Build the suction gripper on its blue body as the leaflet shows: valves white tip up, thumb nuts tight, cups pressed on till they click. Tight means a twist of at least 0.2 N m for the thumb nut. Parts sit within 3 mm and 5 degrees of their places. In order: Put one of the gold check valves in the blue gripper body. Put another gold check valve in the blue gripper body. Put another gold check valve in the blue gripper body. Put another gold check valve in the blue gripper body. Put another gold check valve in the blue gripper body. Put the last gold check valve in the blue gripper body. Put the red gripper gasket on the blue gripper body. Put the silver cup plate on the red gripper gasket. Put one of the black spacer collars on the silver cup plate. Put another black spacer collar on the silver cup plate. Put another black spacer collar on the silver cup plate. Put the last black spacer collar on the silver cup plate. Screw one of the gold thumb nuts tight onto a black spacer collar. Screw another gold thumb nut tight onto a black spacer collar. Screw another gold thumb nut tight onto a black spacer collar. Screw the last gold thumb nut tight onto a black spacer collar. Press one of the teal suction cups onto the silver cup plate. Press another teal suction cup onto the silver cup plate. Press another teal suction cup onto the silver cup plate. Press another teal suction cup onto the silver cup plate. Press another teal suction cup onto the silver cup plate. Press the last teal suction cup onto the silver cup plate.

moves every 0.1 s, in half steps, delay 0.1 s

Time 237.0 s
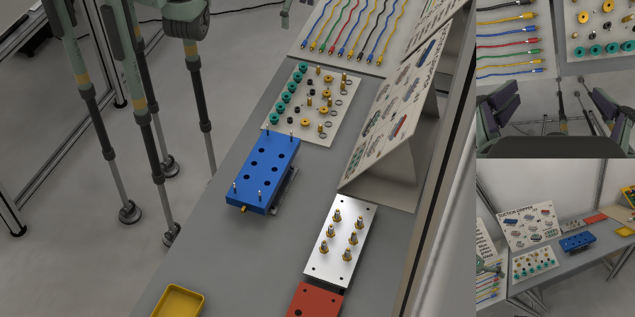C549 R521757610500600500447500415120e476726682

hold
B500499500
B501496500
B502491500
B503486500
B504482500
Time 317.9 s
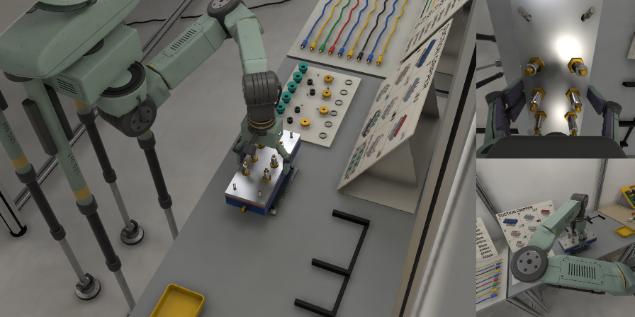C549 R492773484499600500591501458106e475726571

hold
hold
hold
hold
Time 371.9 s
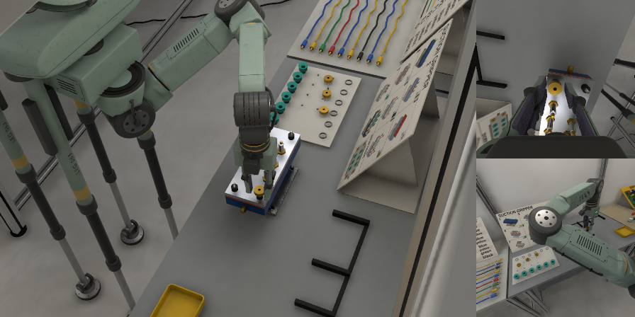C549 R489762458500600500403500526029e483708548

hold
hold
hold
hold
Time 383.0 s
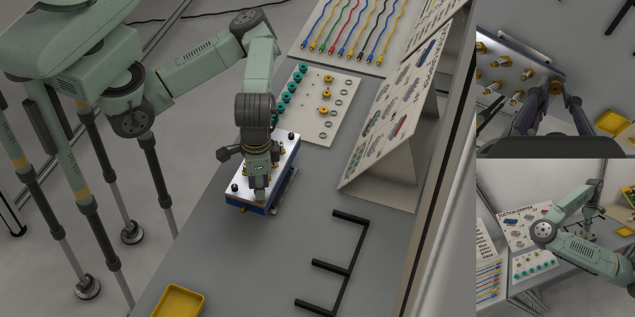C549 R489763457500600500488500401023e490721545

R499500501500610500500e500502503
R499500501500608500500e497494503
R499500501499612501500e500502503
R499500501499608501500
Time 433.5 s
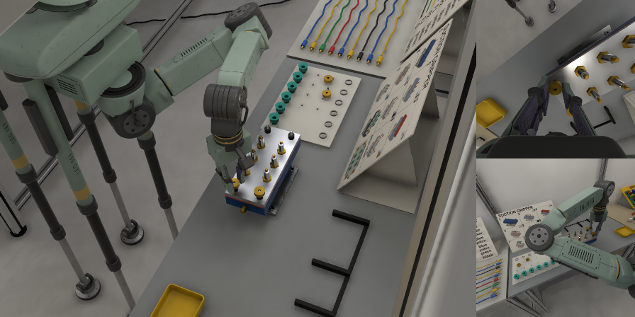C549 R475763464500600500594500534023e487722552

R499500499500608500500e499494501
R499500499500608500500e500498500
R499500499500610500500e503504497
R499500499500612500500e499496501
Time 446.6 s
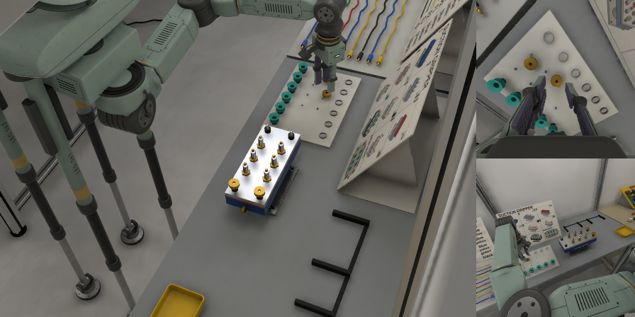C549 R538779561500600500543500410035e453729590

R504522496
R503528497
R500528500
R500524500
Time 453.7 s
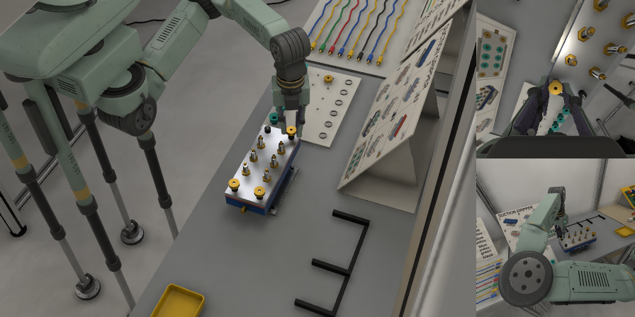C549 R510762503500600500400500500023e462715579

R500502500500526500500
R500502500500554500500
R500502500500578500500
R500502500500594500500
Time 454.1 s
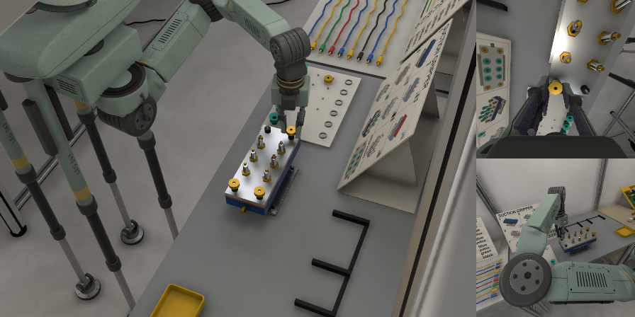C549 R510762503500600500406500534023e464719579

R500502500500604500500e508516500
R500502500500606500500e504506499
R500502500500604500500e500498500
R500502500500604500500e501502499
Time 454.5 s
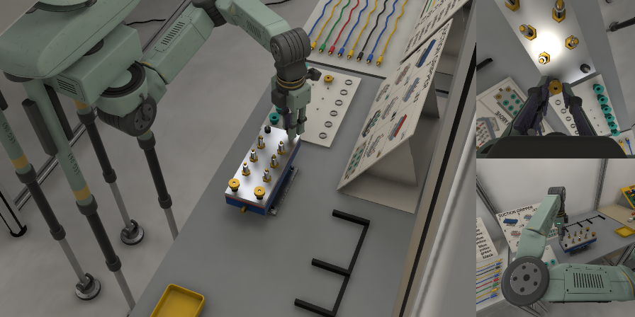C549 R510762503500600500457500590023e466721579

R499502499500604500500e500500500
R499502499500604500500e503506500
R499502499500604500500e500498500
R499502499500604500500e500500500
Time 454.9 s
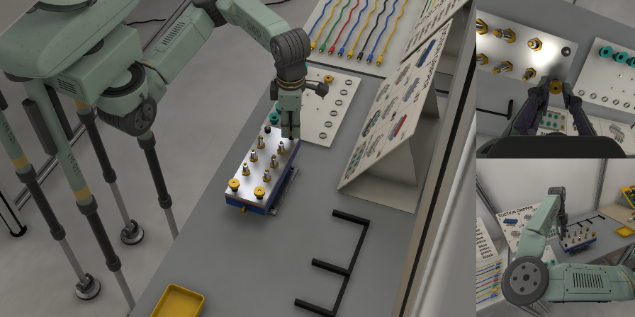C549 R510762503500600500533500595023e466721579

R499502499500606500500e497496500
R499502499500604500500e501502499
R499502499500606500500e500500500
R499502499500604500500e503504500
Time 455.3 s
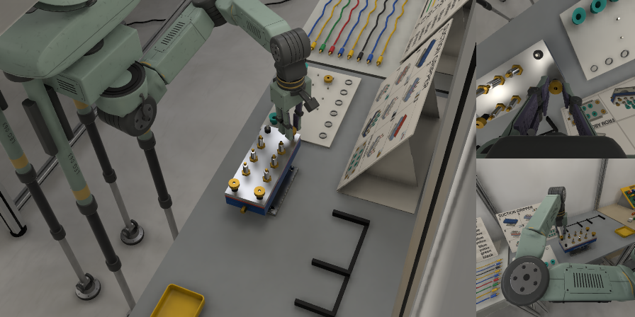C549 R510762503500600500590500544023e466721579

R499502499500606500500e500500500
R499502499500606500500e500502500
R499502499500606500500e499496499
R497502500500602500500e500502500
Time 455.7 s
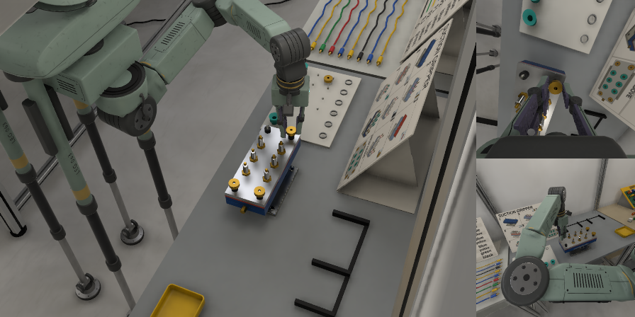C549 R510762503500600500594500467023e466721579

R497502500500604500500e500500500
R497502500500604500500e503506500
R497502500500606500500e500500500
R497502500500608500500e501502499
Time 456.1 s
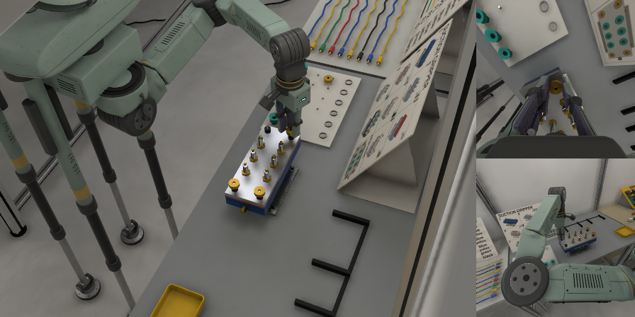C549 R510762503500600500544500410023e466721579

R497502500500604500500e499496499
R497502500500604500500e501502499
R499502501500604500500e500498497
R499502501501602501500
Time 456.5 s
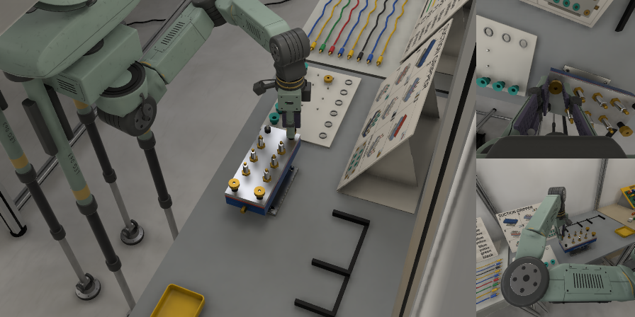C549 R510762503500600500469500405023e465721579

R499502501501586501500e511524500
R497502500500562500514
R497502500500532500509
hold
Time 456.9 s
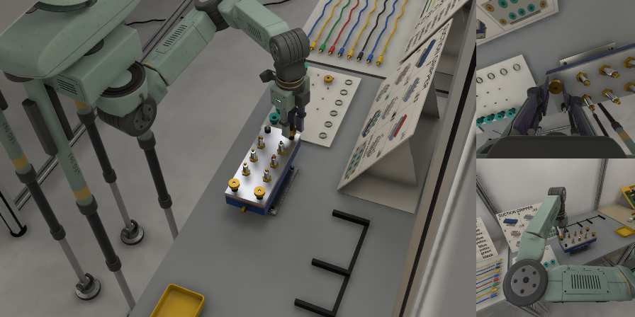C549 R510762503500600500429500430030e467726579

hold
hold
hold
R501500499500474500500
R501500499500444500500
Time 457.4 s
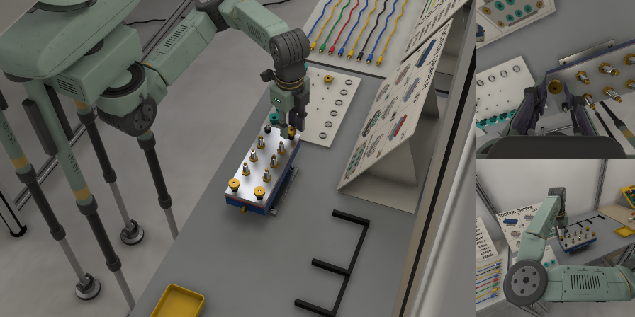C549 R510762503500600500430500429032e467725579

R500498500500418500500e483462499
R500498500500402500500
R501500501500392500500
R500500500500388500500
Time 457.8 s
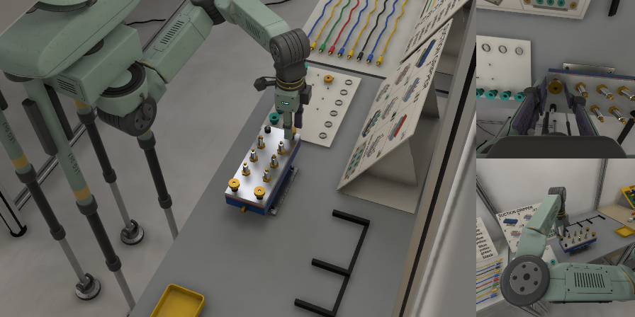C549 R510762503500600500486500401032e463716579

R501500501500390500500e490480498
R500500500500390500500e500502500
R501502499500390500500e499500501
R501500499500390500500e499498501
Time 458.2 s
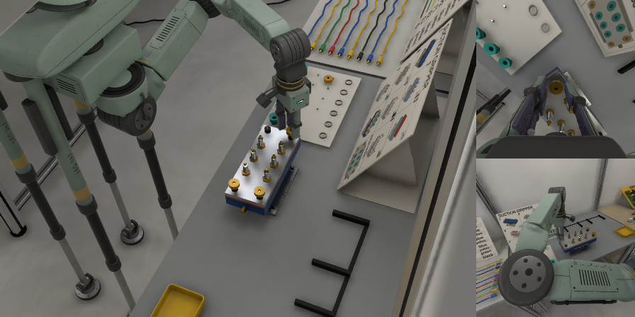C549 R510762503500600500563501422032e462714578

R501498501500388500500e496494501
R501500501500390500500e500506503
R500500500500390500500e500504503
R499500499500392500500e501504501
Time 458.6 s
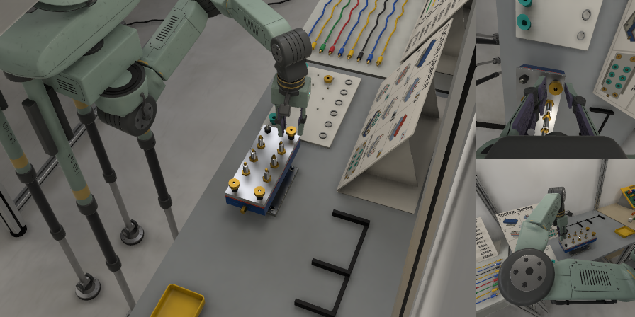C549 R510762503499600500600501493032e462714578

R499500501500390500500e497496500
R500502500500390500500e497500503
R500500500501390499500e501502501
R500500500500390500500e500500500
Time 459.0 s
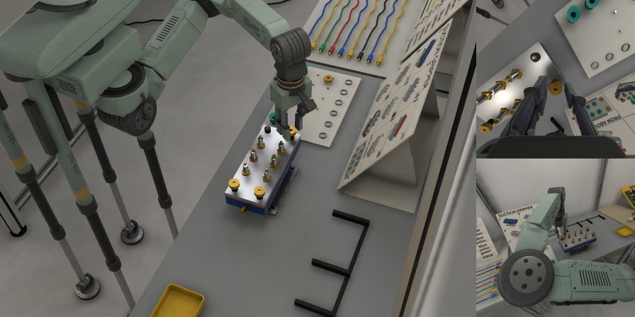C549 R510762503500600500574500568032e462714579

R500500500500390500500e501506501
R499500501500390500500e497494497
R500500500500390500500e500500500
R500500500500390500500e500498500
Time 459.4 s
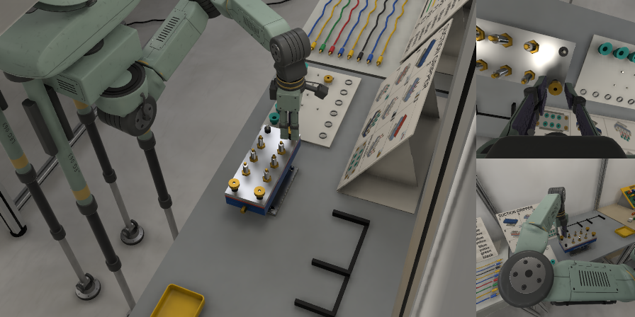C549 R510762503500600500500500600032e461713579

R500500500500392500500e501502499
R500500500501392501500e503504500
R499500499500390500500e501500499
R499500499500392500500e503504500
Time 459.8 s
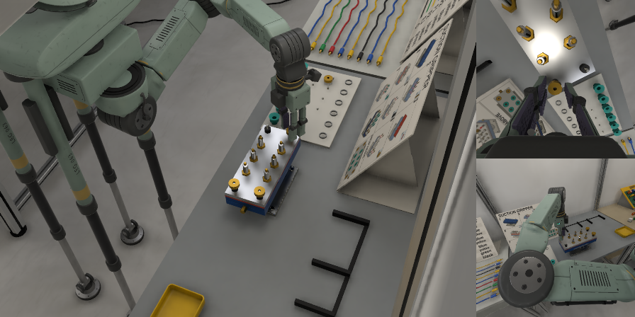C549 R510762503500600500427500568032e462714579

R500500500500392500500e499496499
R500500500500394500500e501500499
R500500500500416500500e500500500
R500500500500438500500
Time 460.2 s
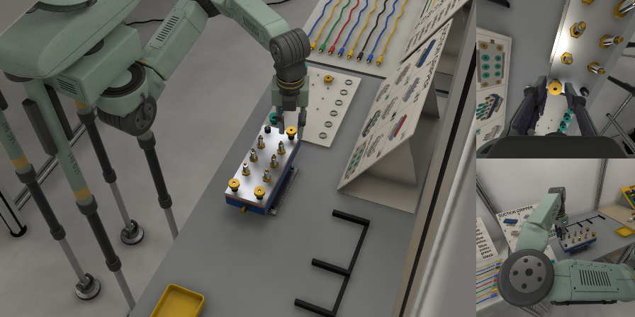C549 R510762503500600500400500497032e462714579

R500500500500466500500
R500500500500488500500
hold
R500500500500502500477
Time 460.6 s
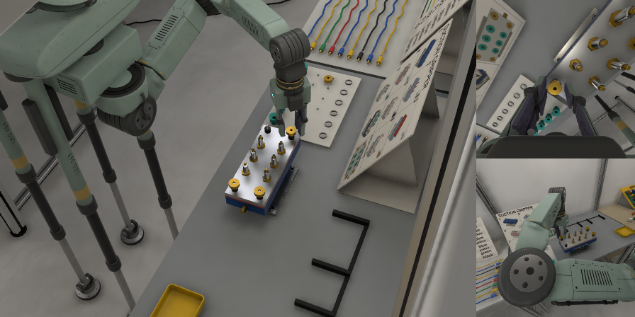C549 R510762503500600500403500475032e461712578

hold
hold
hold
hold
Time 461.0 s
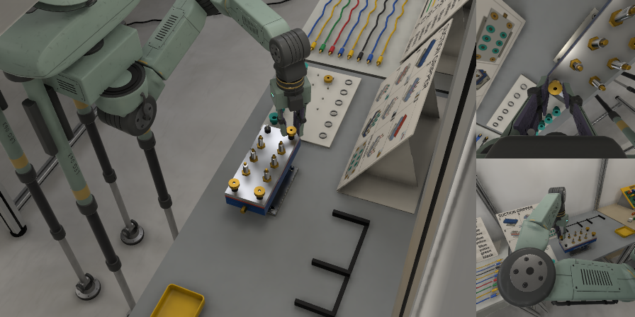C549 R510762503500600500403500476024e461712578

hold
hold
hold
R499500499500524500500
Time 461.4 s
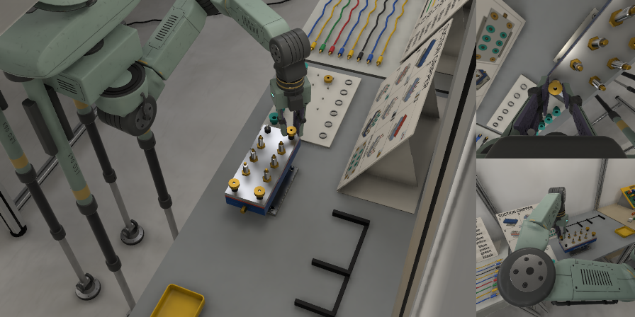C549 R510762503500600500403500476023e461712578

R499500499500554500500
R499500499499578501500
R499500499499594501500e524546502
R499500499500604500500
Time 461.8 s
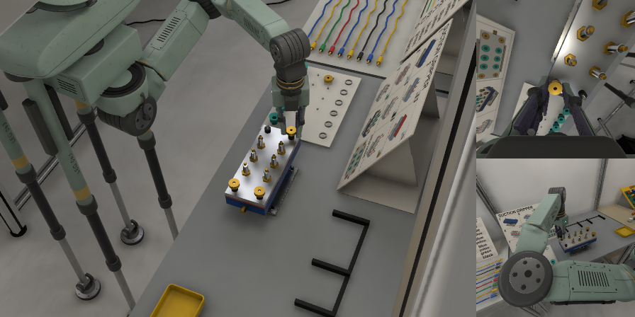C549 R510762503500600500402500519023e464718579

R499500499500606500500e510520502
R499500499499606501500e506512500
R499500499499608501500e499496499
R499500499500606500500
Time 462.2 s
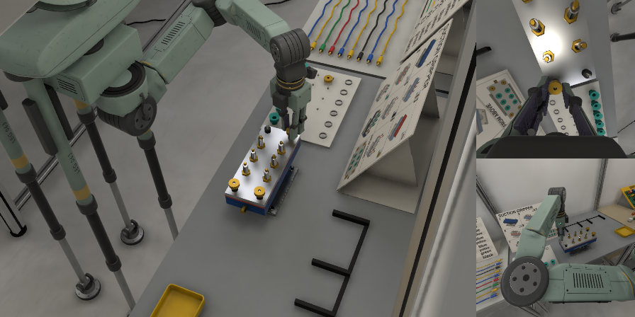C549 R510762503500600500444500583023e466721579

R499500499500604500500e497494500
R499500499499606501500
R499500499500608500500e497494500
R499500499500608500500
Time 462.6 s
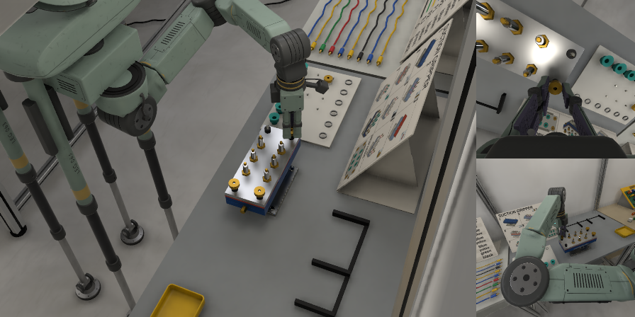C549 R510762503500600500517500599023e466722579

R497500500499606501500e497494500
R499500499501602501500e501498499
R497500500500606500500e497490497
R497500500499606501500
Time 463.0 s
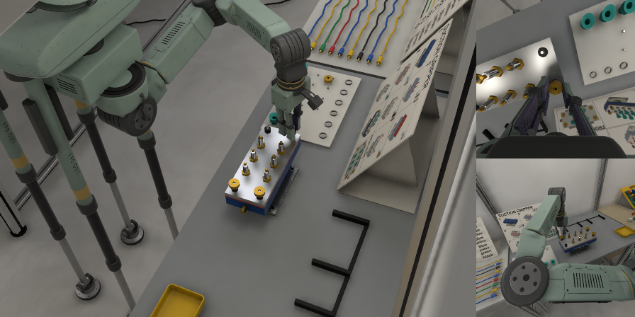C549 R510762503500600500582500557023e465721579

R497500500500604500500e499496499
R497500500501606501500e501500499
R499500501501604501500e499494499
R499500501500604500500e501506501
